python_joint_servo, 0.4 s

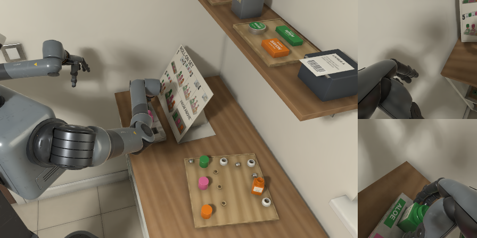R joints 48 14 -44 57 54 -50 -17, 684 -2 56, 0 0 -100, 63 78 1, 54, tips 17 11 124, 27 82 124, 6 82 124, -13 40 66. L joints 26 65 -36 129 33 -85 73, 544 236 237, 1 0 -100, -97 -26 -1, 96, tips 17 13 122, 29 -106 123, 6 -107 125, -18 -107 121. Torso joints 762. Camera -224 -674 1059, 64 33 -70, 48 -88 2
right.servo_j([0.845, 0.250, -0.760, 1.002, 0.937, -0.876, -0.302])
right.gripper.move(0.054)
right.move_thumb(0.017, 0.011, 0.124)
right.move_index(0.027, 0.082, 0.124)
right.move_middle(0.006, 0.082, 0.124)
right.move_ring(-0.013, 0.040, 0.066)
left.servo_j([0.459, 1.135, -0.630, 2.246, 0.567, -1.478, 1.266])
left.gripper.move(0.096)
left.move_thumb(0.017, 0.013, 0.122)
left.move_index(0.029, -0.106, 0.123)
left.move_middle(0.006, -0.107, 0.125)
left.move_ring(-0.018, -0.107, 0.121)
torso.move(0.762)

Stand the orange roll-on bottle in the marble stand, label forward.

right.servo_j([0.796, 0.379, -0.702, 1.278, 0.905, -1.028, -0.190])
right.move_index(0.027, 0.081, 0.124)
right.move_ring(-0.013, 0.040, 0.067)
left.servo_j([0.460, 1.134, -0.631, 2.247, 0.566, -1.480, 1.267])
